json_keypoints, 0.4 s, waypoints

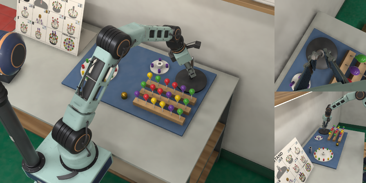R 649 -184 90, 25 -26 -93, -71 -71 0, 26. Base. Camera -441 -613 1421, 51 35 -78, 50 -87 -6
{"arm": {"points": [619.0, -153.4, 202.3, 665.5, -168.0, 90.2, 632.9, -200.6, 90.4]}, "base": [0.0, 0.0, 0.000]}

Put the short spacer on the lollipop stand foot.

{"arm": {"points": [618.5, -153.3, 173.2, 663.0, -169.7, 61.1, 634.3, -198.3, 61.2]}, "base": [-0.1, 0.0, 0.000]}
